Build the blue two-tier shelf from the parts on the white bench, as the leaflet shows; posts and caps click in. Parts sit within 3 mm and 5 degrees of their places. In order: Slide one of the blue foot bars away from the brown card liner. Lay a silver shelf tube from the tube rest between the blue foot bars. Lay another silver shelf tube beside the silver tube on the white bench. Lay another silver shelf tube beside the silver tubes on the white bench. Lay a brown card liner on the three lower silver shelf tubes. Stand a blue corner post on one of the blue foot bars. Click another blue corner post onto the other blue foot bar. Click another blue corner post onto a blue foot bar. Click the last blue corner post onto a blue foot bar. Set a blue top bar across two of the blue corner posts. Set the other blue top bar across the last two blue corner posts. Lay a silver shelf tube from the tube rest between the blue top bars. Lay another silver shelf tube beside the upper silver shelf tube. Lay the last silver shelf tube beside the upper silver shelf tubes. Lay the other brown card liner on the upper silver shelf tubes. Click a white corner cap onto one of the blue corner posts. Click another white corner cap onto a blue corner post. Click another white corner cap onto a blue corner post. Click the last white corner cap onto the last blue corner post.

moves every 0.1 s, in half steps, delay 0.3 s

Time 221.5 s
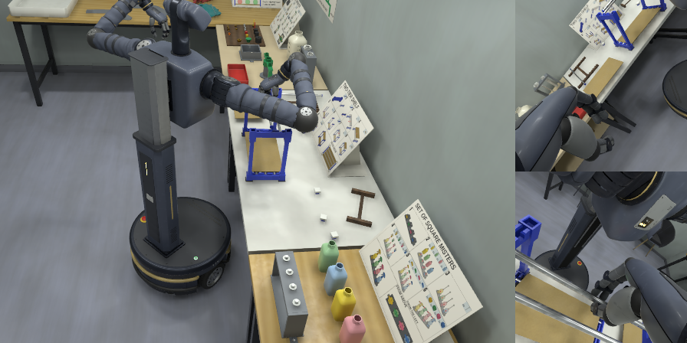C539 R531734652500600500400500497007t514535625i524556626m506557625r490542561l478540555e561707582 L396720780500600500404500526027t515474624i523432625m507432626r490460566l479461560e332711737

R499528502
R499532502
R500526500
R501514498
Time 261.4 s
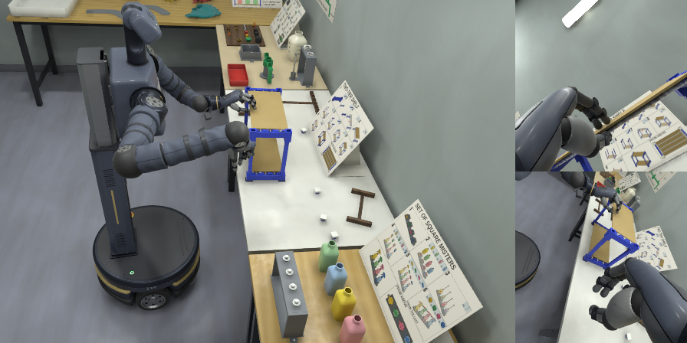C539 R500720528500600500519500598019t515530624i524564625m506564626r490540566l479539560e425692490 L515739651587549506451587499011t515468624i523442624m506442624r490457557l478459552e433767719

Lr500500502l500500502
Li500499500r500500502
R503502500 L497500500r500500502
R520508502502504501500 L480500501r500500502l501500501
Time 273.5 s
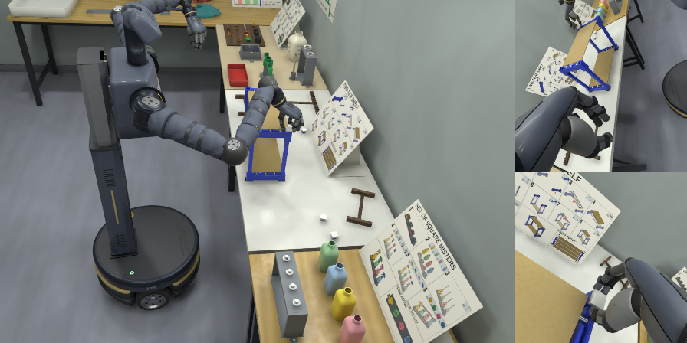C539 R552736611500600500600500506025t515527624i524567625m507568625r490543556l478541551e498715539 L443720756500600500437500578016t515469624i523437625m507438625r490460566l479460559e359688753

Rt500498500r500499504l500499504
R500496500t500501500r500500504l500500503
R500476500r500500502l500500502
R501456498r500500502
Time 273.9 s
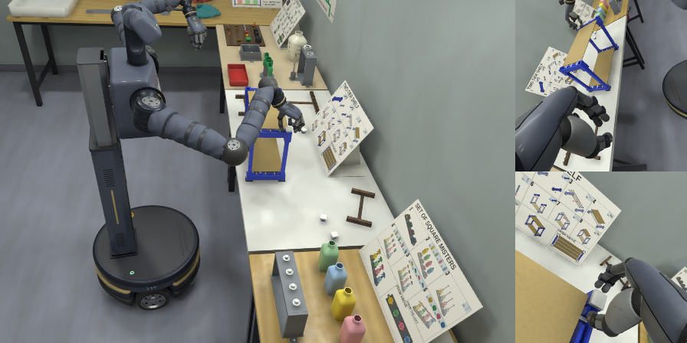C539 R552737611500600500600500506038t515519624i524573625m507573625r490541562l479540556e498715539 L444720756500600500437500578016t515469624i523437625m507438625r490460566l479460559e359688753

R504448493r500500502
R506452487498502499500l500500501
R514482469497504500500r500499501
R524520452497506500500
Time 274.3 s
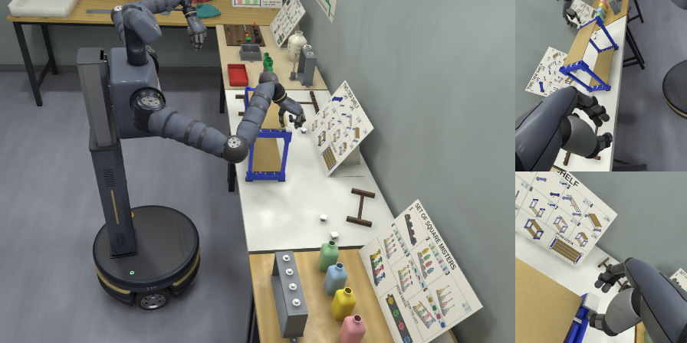C539 R552730610500600500600500506037t515521624i524573625m507573625r490541564l478540558e498713539 L444720756500600500437500578016t515469624i523437625m507438625r490460566l479460559e359688753

R533550438498508499500e479516460
R537568434498510499500e476518458
R538574432497510500500e476524463
R540574431496510499500
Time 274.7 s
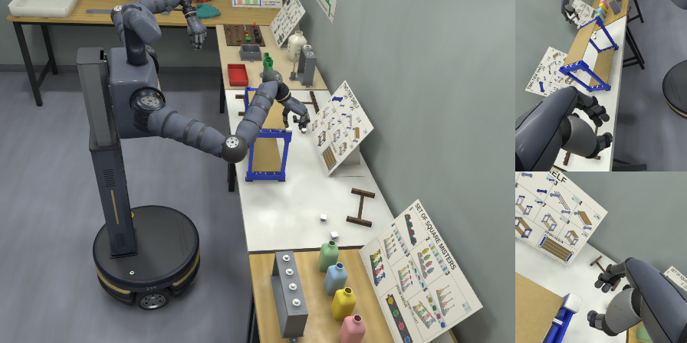C539 R556729603500600498600500502037t515521624i524573625m507573625r490540566l478540559e497711537 L444720756500600499437500578016t515469624i523437625m507438625r490460566l479460559e359688753

R542572431498510499500
R544570429500512497500
R545568428500512497500
R545566428500512500500
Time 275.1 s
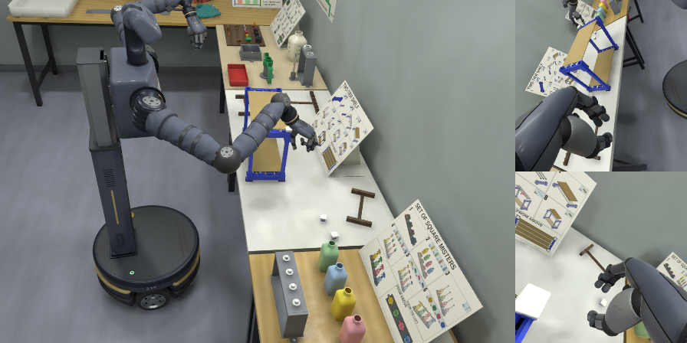C539 R565745587500600496600499495037t515521624i524573625m507573625r490540566l478540559e492716529 L444720756500600499437500578016t515469624i523437625m507438625r490460566l479460559e359688753

R548562428501510498500
R551560427501510498500
R551562427503510500500
R549564432503508500500e504512511
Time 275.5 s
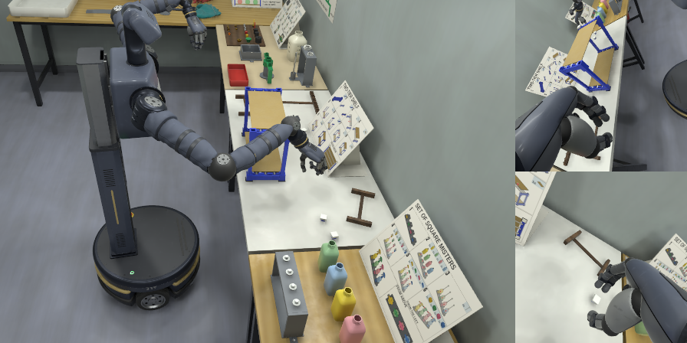C539 R574759573500600496599499487037t515521624i524573625m507573625r490540566l478540559e489721525 L444720756500600500437500578016t515469624i523437625m507438625r490460566l479460559e359688753

R543570442503508500500e505516518
R535572454503508497500e507522522
R521564476e508520521
R509546489501502498500
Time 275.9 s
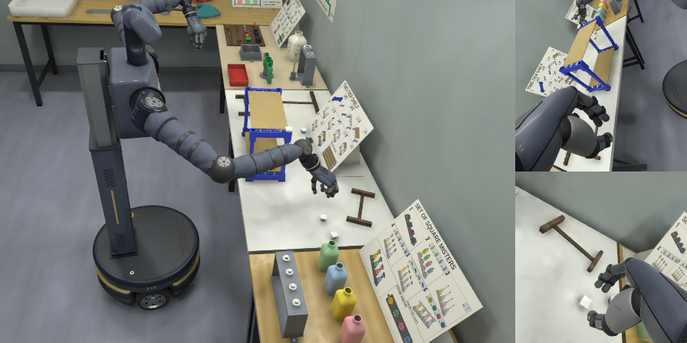C539 R585773558499600498598500480037t515521624i524573625m507573625r490540566l478540559e489725526 L444720756500600500437500578016t515469624i523437625m507438625r490460566l479460559e359688753

R503522500
hold
hold
hold
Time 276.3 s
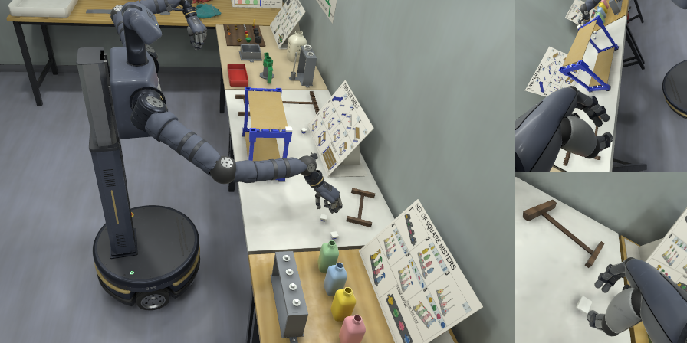C539 R590786551500600500597500476037t515521624i524573625m507573625r490540566l478540559e490729531 L444720756500600500437500578016t515469624i523437625m507438625r490460566l479460559e359688753

R498516499500502500500
R498530499
R499538502
R500540503
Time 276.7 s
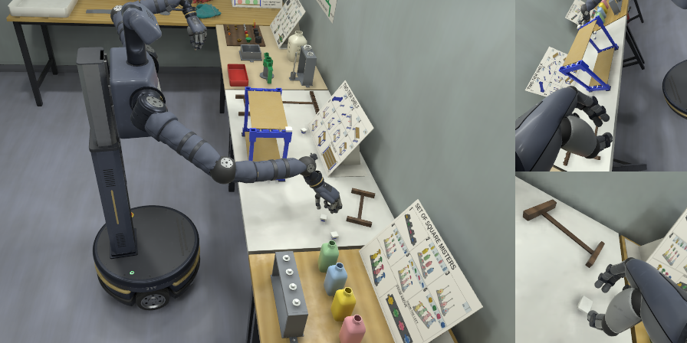C539 R590787551500600500597500476037t515521624i524573625m507573625r490540566l478540559e490729531 L444720756500600500437500578016t515469624i523437625m507438625r490460566l479460559e359688753

R500534500
R500524500
R500512500500500500500
hold
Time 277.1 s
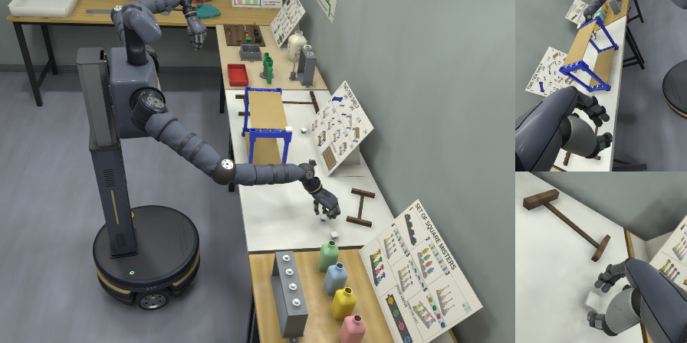C539 R590796551500600500597500475037t515521624i524573625m507573625r490540566l478540559e490732533 L444720756500600500437500578016t515469624i523437625m507438625r490460566l479460559e359688753

hold
Rt500503500i500496500m499496500
Rt500504500i500495500m499495500
R500500500i500495500m500495500
Rt500503500i500495500m500495500
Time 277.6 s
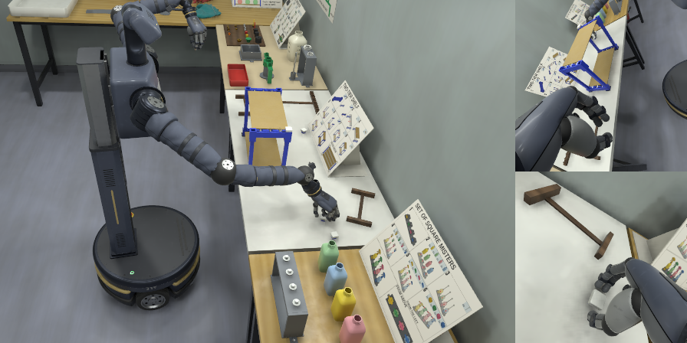C539 R590798551500600500597500475037t515521624i524573625m507573625r490540566l478540559e490734534 L444720756500600500437500578016t515469624i523437625m507438625r490460566l479460559e359688753

Rt500503500i500495500m500495500
Ri500495500m500495500
Rt500500501i500495500m500495500
Rt500504499i500498499m500498499
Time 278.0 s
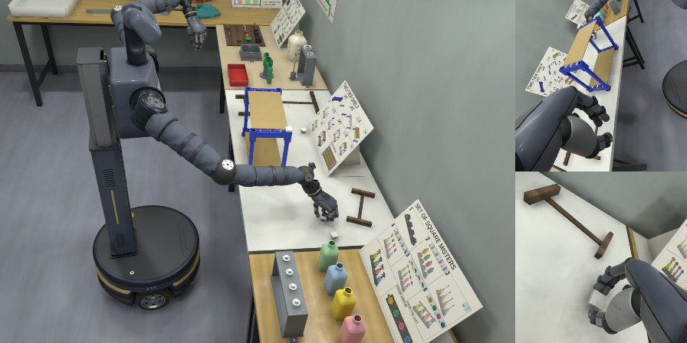C539 R590798551500600500597500475026t515525624i524566625m506566625r490540566l478540559e490734534 L444720756500600500437500578016t515469624i523437625m507438625r490460566l479460559e359688753

Rt501516496i499494498m500495497r500501498l501500498
Rt503527491i498490496m499491495r500500497
R500498500t503527491i498488496m499488495l501501497
R500486500t503526491i498486496m499487495r500500497
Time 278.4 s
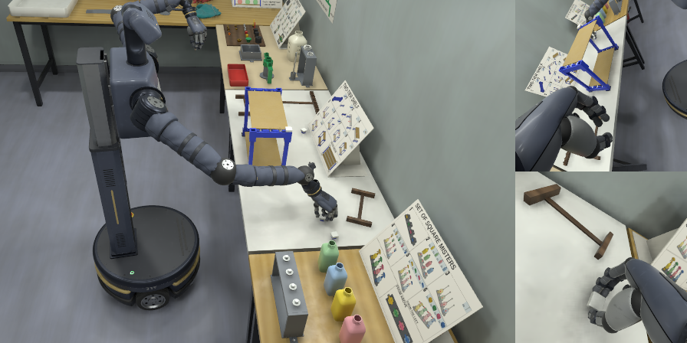C539 R590798551500600500597500475023t515525624i524563625m506563625r490540566l478540559e490734534 L444720756500600500437500578016t515469624i523437625m507438625r490460566l479460559e359688753

R500470500i498486495r500500497l500500498
R500456500r500500497l500500498
R500450500r500500497l500500498
R500458500
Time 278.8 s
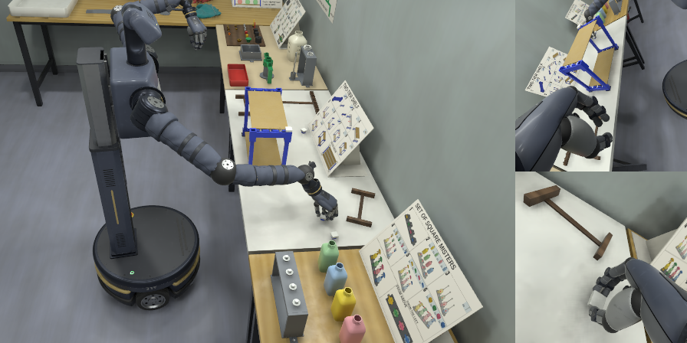C539 R590796551500600500597500475020t515528624i524563625m506563625r490540562l479540556e490733534 L444720756500600500437500578016t515469624i523437625m507438625r490460566l479460559e359688753

R500472500r500501497l500501498
R500486500
hold
Rr499501499l500501498
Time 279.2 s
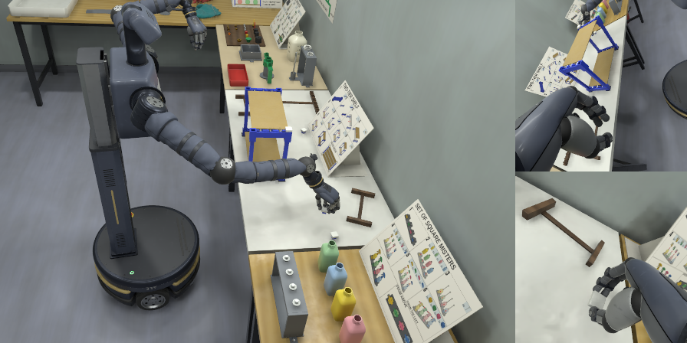C539 R590787551500600500597500475020t515527624i524562625m506563625r491540559l479540554e490730531 L444720756500600500437500578016t515469624i523437625m507438625r490460566l479460559e359688753

hold
R500496500502500501500
R497478500503500503500r500502499
R493454502507500504500
R479430506514498505500
R465414512519496506500e483466459
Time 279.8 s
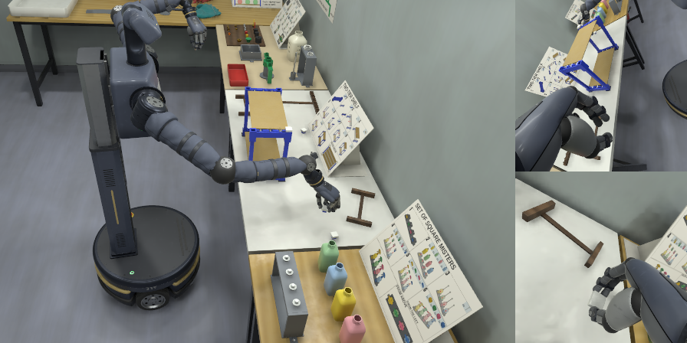C539 R590786551500600500597500475020t515527624i524562625m506563625r490542557l478542551e490729531 L444720756500600500437500578016t515469624i523437625m507438625r490460566l479460559e359688753

R453410517520496507500e479464455
R445414523519494509500
R438420531517494507500
R436424537519494506500
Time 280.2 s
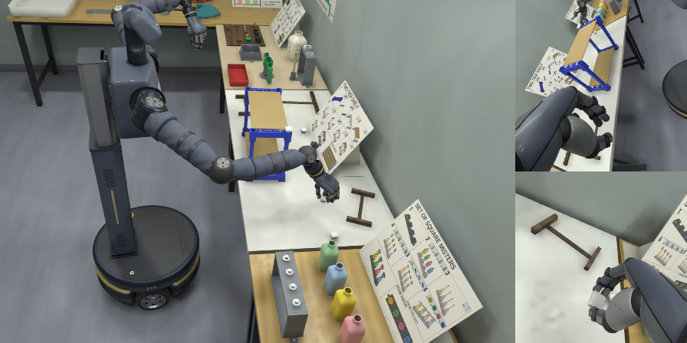C539 R586772553497599510597506477020t515527624i524562625m506563625r490543556l478542551e488724525 L444720756500600499437500578016t515469624i523437625m507438625r490460566l479460559e359688753

R433428543516492506500
R431432548513492503500
R430436553509492502500
R430442555504492501500
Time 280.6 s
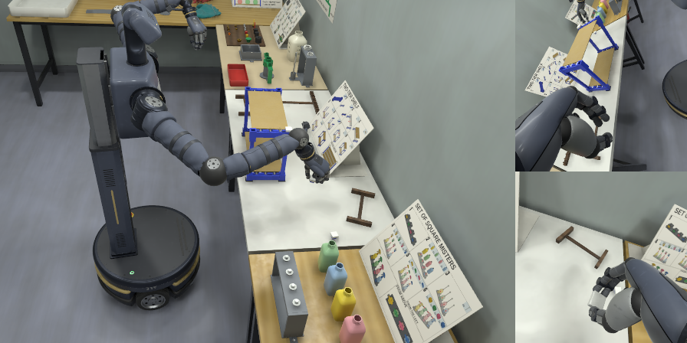C539 R572754560492597523598513482020t515527624i524562625m506563625r490543556l478542551e482719516 L444720756500600499437500578016t515469624i523437625m507438625r490460566l479460559e359688753

R429444560501490498500
R428448564498490499500e501484498
R426450566494490498500e510482506
R426454568491490495500e518482513
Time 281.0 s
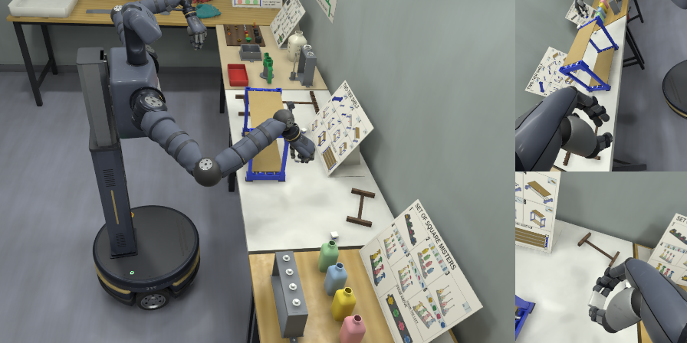C539 R557739571489595528598514489020t515527624i524562625m506563625r490543556l478542551e478715511 L444720756500600500437500578016t515469624i523437625m507438625r490460566l479460559e359688753

R427460571488490495500
R425464573486490495500
R424472577484490494500
R424484577483490493500
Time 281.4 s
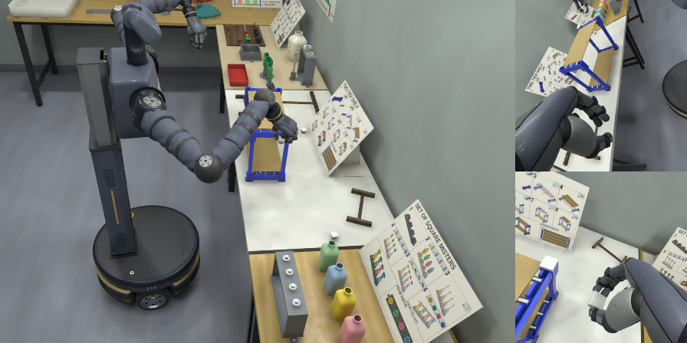C539 R541728585491597524599510495020t515527624i524562625m506563625r490543556l478542551e480712512 L444720756500600500437500578016t515469624i523437625m507438625r490460566l479460559e359688753

R433504567484492494500e538474547
R449524551486494495500e526468537
R469534532489494498500e516476522
R484536515493496499500e506492511
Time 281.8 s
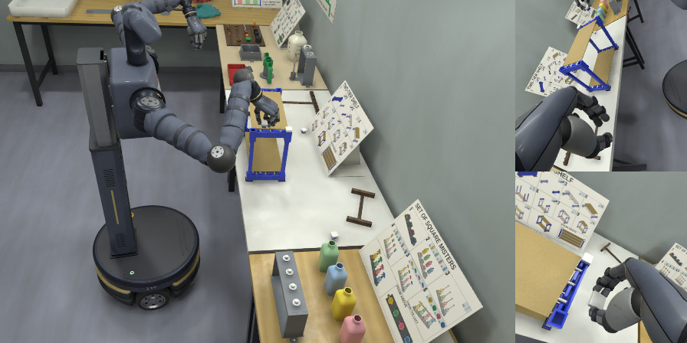C539 R524723601495599511600505502020t515527624i524562625m506563625r490543556l478542551e489709523 L444720756500600500437500578016t515469624i523437625m507438625r490460566l479460559e359688753

R493522505t502527490e503500503
hold
R500500500
hold
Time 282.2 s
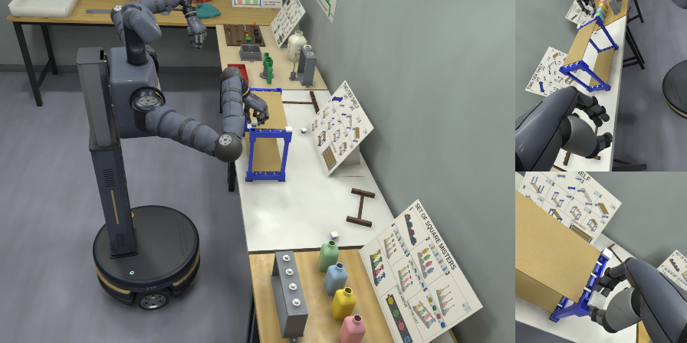C539 R516729608498600502600502505020t515527624i524562625m506563625r490543556l478542551e493704528 L444720756500600500437500578016t515469624i523437625m507438625r490460566l479460559e359688753

R500502500t503528490
R500512500498498499500t503529489i498486495m500486494
R499522502498498496500i498485495
R500526500
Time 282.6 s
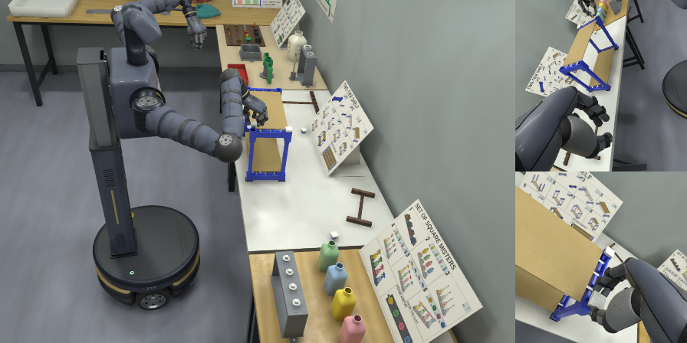C539 R516730608498600502600502505020t514528624i524563625m506563625r490543556l478542551e493704528 L444720756500600500437500578016t515469624i523437625m507438625r490460566l479460559e359688753

R500526500
R500522500
R500518500
R500522500
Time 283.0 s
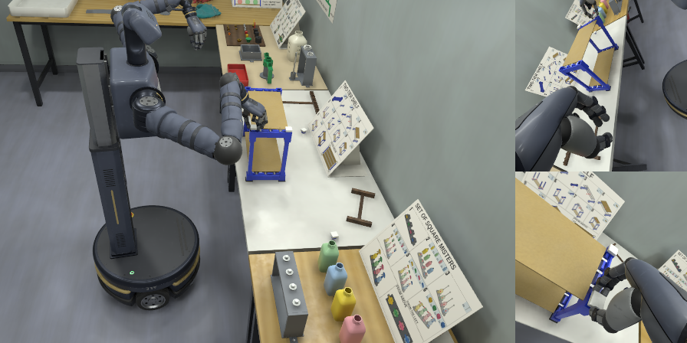C539 R516735608500600501600500506020t514528624i524562625m507563625r490543556l478542551e493706528 L444720756500600500437500578016t515469624i523437625m507438625r490460566l479460559e359688753

R501526498
hold
hold
R501524498
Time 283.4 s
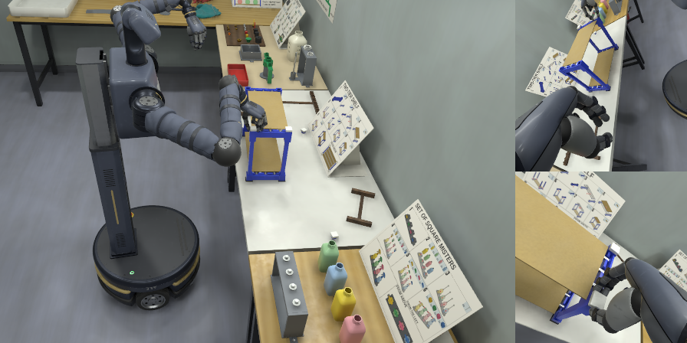C539 R516736609501600502600499506020t514528624i524562625m507563625r490543556l478542551e492708527 L443720756500600500437500578016t515469624i523437625m507438625r490460566l479460559e359688753

hold
R501522498
R501514498
R501504498t503523493i498489497m499489496
R501504498t501508498i499496499m500496499
Rt500499500i500501500m500501500
Rt500498500i500502500m500502500
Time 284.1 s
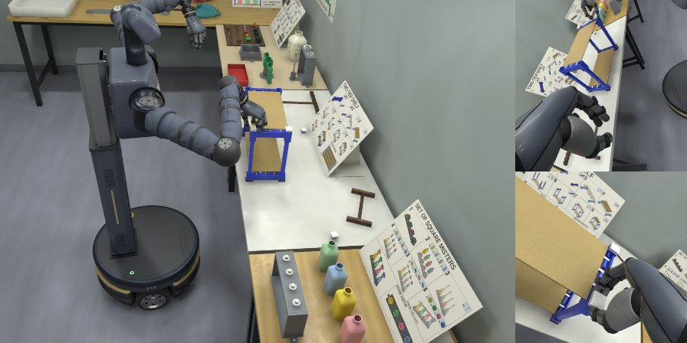C539 R516736609501600502600499506020t514528624i524562625m507563625r490543556l478542551e492708527 L443720756500600500437500578016t515469624i523437625m507438625r490460566l479460559e359688753

Rt500497500i500503500m500503500
Rt500497500i500504500m500504500
Rt501494500i500510500m500509500r500498503l500498504
Rt501497500i500511500m500510500r500499503l500499503
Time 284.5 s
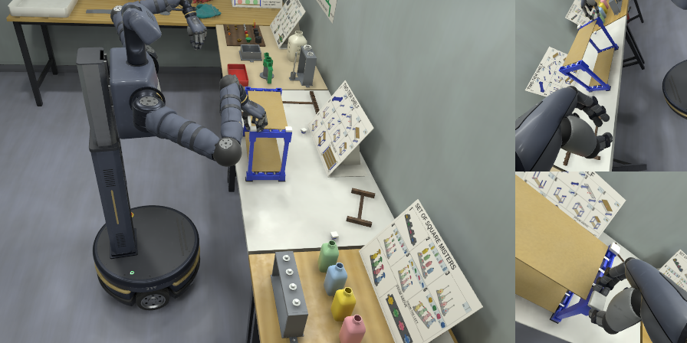C539 R516736609500600501600500506024t514525624i524564625m507564625r490543556l478542551e493707527 L443720756500600500437500578016t515469624i523437625m507438625r490460566l479460559e359688753

Ri500511500m500509500r500498506l501498505
Ri500504500m499506501r500499503l500499502
R500498500i500499500l500500502
R500480500i500497501r500500502l500500502
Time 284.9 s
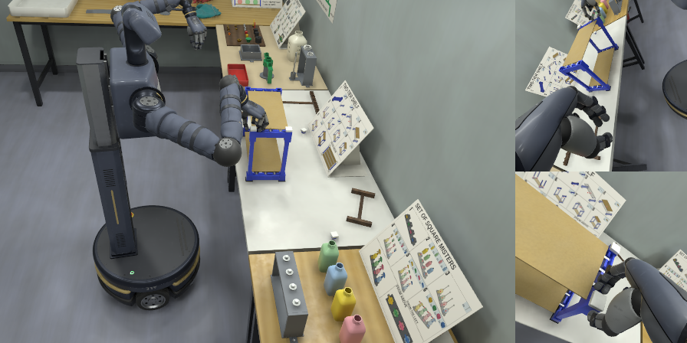C539 R516736608500600501600500506036t515520624i524572625m507571624r490542558l478541553e493708527 L443720756500600500437500578016t515469624i523437625m507438625r490460566l479460559e359688753

R501460498i500497500m500502501
R498436490500490500500m501497500r500500502
R496424478500480500500r500500502l500500502
R490432454500472500500m500496500r500500502
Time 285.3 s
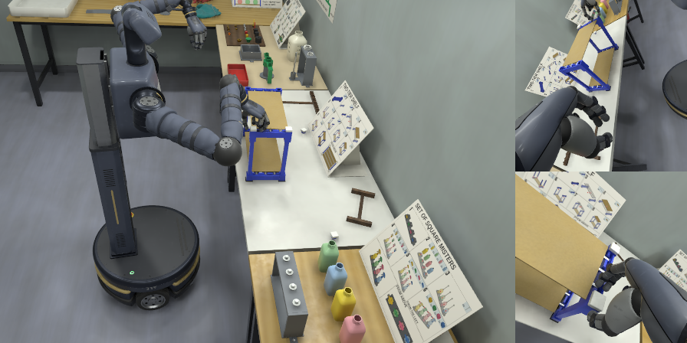C539 R516736608500600501600500506040t515520624i524575625m506576625r490541561l478540556e493707528 L444720756500600500437500578016t515469624i523437625m507438625r490460566l479460559e359688753

R486450434500468500500m500498500r500500502e440484423
R484468425500466500500l501500501
R484480425500464500500r500499501
R485492426500464500500l501499501
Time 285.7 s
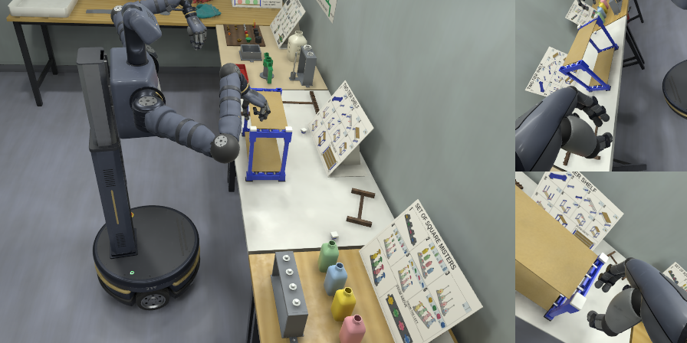C539 R515720603500600501598500519038t515520624i524572625m507574625r490541564l478540559e489701522 L444720756500600499437500578016t515469624i523437625m507438625r490460566l479460559e359688753

R486496429500466500500
R486498429500466500500
R486502429500464500500
R486504431500464500500
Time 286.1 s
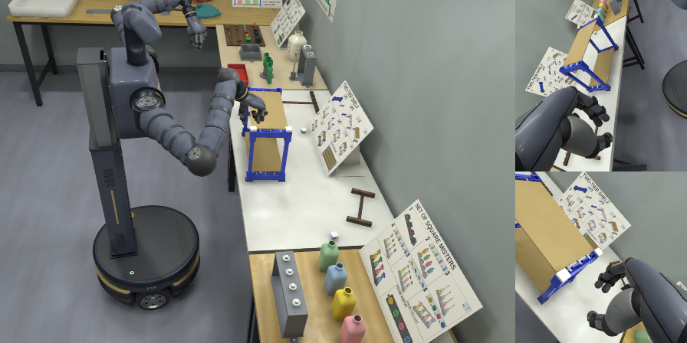C539 R512715589500600501591500542037t515520624i524572625m506573625r490540566l479540559e471702505 L444720755500600499437500578016t515469624i523437625m507438625r490460566l479460559e359688753

R486504431498466499500
R486504431498466499500
R487506430500464500500
R486508429500464500500
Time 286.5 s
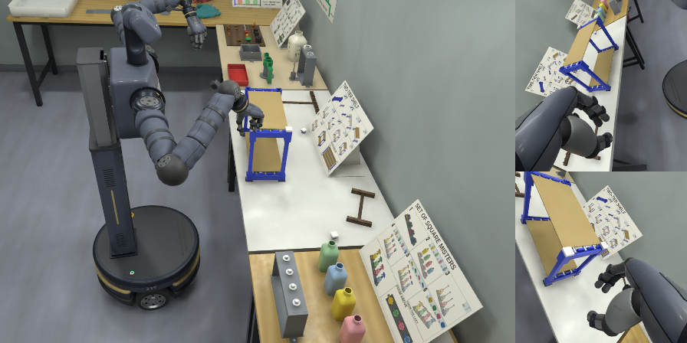C539 R509715573500600501577500564037t515520624i524572625m506573625r490540566l479539560e452702494 L444720756500600499437500578016t515469624i523437625m507438625r490460566l479460559e359688753

R485508426500466500500
R485508423500466500500
R485510420497464500500
R483510419497466500500e479504497
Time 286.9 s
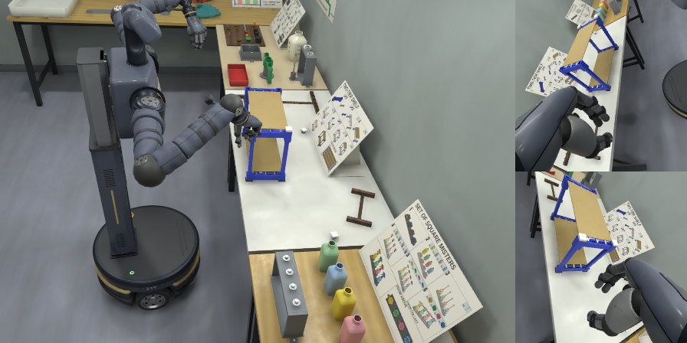C539 R506717556500600501554499584037t515520624i524572625m506573625r490540566l479539560e437700490 L444720756500600499437500578016t515469624i523437625m507438625r490460566l479460559e359688753

R483510419500470500500
R487506436500476500500
R490506457497484500500
R496504480
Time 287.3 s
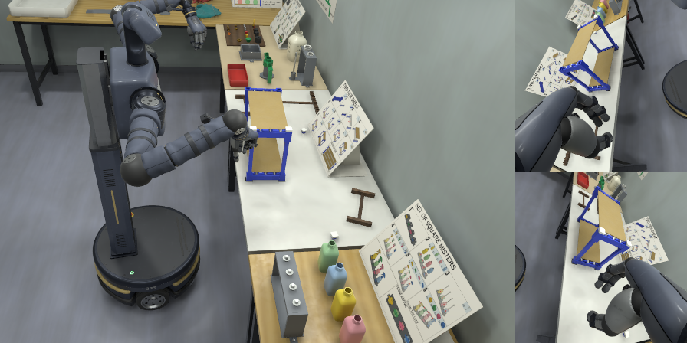C539 R503719540500600500534500594037t515520624i524572625m506573625r490540566l479539560e429699489 L444720756500600499437500578016t515469624i523437625m507438625r490460566l479460559e359688753

hold
hold
hold
B501500500
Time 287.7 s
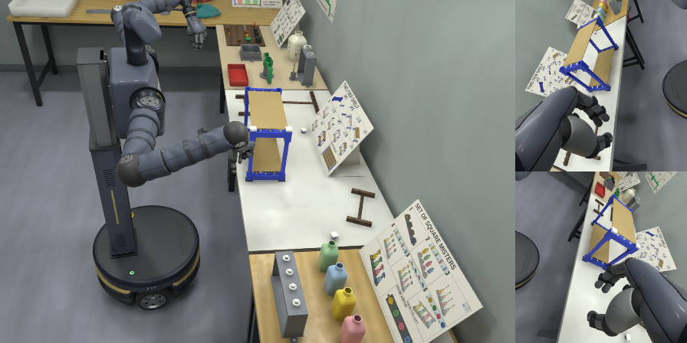C539 R500720528501600500519499598037t515520624i524572625m506573625r490540566l479539560e427699489 L444720756500600500437500578016t515469624i523437625m507438625r490460566l479460559e359688753

B508500500
B521500500
B536500501
B547500502
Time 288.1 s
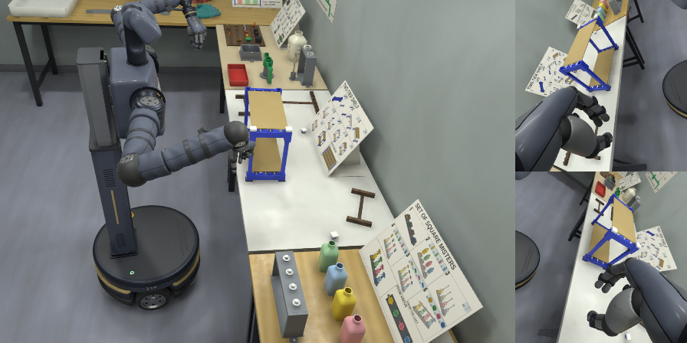C539 R500720528501600500519500598037t515520624i524572625m506573625r490540566l479539560e427699489 L444720756500600500437500578016t515469624i523437625m507438625r490460566l479460559e359688753

B555500502
B557500502
B555500501
B548500501
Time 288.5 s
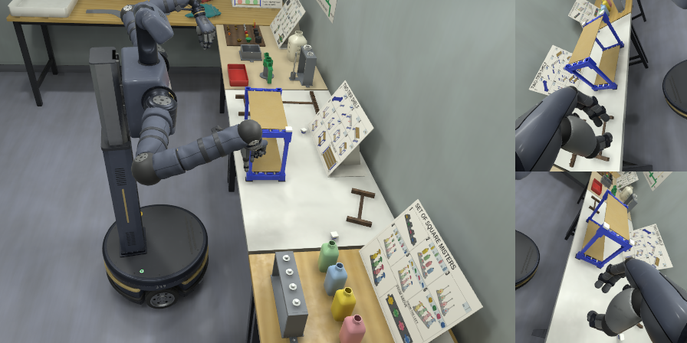C539 R513720531501600500519500598037t515520624i524572625m506573625r490540566l479539560e441699492 L457720759500600500437500578016t515469624i523437625m507438625r490460566l479460559e373688756

B537500500
B523500500
B510500500
hold
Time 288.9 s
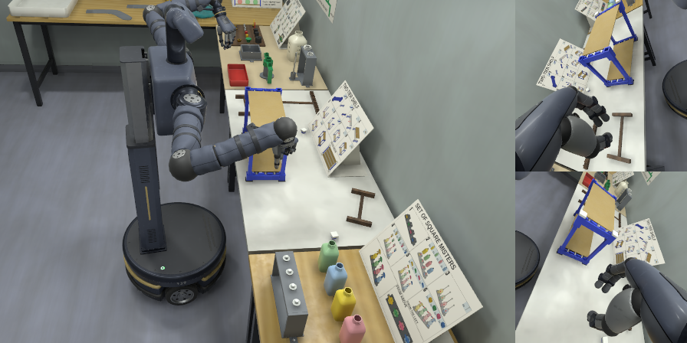C539 R538720537500600500519500598037t515520624i524572625m506573625r490540566l479539560e464699498 L481720765500600499437500578016t515469624i523437625m507438625r490460566l479460559e396688762

hold
hold
hold
hold
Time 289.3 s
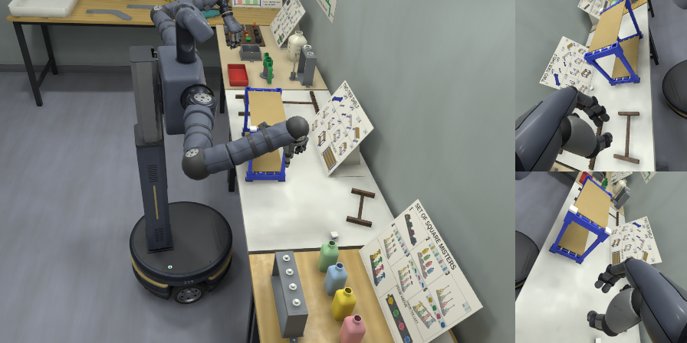C539 R544720539500600500518500598037t515520624i524572625m506573625r490540566l479539560e471699500 L486720767500600499437500577016t515469624i523437625m507438625r490460566l479460559e401688764

hold
hold
hold
hold
